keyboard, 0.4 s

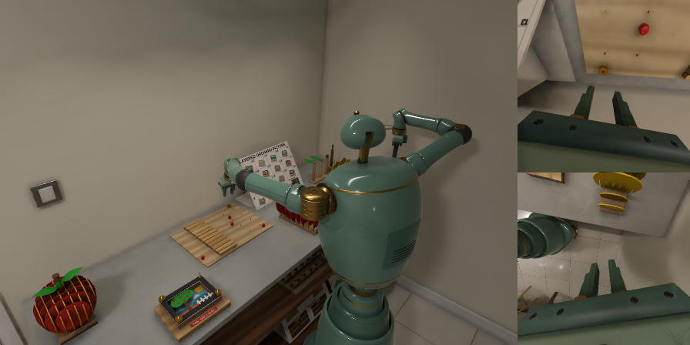R 713 664 1545, 0 100 0, 37 0 93, 18. L -188 844 1490, -19 93 31, -84 1 -54, 34. Base. Camera 952, -1 44 90, 100 2 0

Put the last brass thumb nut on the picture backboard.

L> a1 f40 w12 i1 e2 j1
